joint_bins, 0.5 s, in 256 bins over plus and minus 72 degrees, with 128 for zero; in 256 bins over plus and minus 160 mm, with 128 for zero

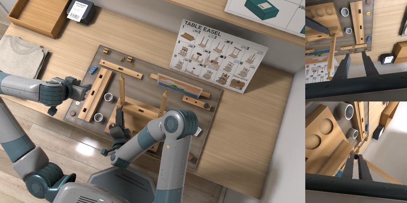R joints 116 -10 -122 140 -155 88 32, 465 148 140, 75 47 -46, 23 48 85, 14. L joints 124 60 -81 134 101 -100 -102, 471 295 337, 47 3 -88, -7 100 0, 38. Torso joints 614. Camera 235 -135 1455, 25 12 -96, 43 -90 0

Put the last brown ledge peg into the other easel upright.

125 127 128 127 126 131 124 1 128 128 128 128 128 128 128 76 127
